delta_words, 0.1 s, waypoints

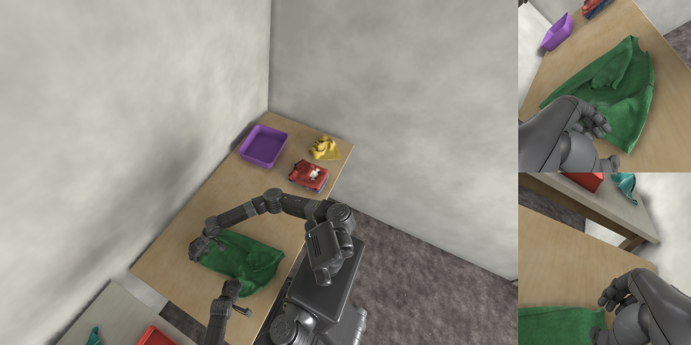R -282 1321 468, 1 100 0, -82 0 -58, 28, tips 15 25 124, 21 69 125, 4 69 125, -13 69 122, -27 71 109. L -101 1321 295, 0 100 0, -25 0 -97, 32, tips 15 -23 124, 21 -70 126, 4 -70 125, -13 -71 122, -27 -73 110. Base. Camera 1383, 0 80 60, 100 0 0

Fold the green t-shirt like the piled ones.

R left 12 down 22 near 12 tipaway 0 close 1t500499500i500501500m500500500r500500500l500500500 L right 14 down 19 away 3 tipaway 0 close 1t500500500i500500500m500500500r500501500l500500500 B500500500
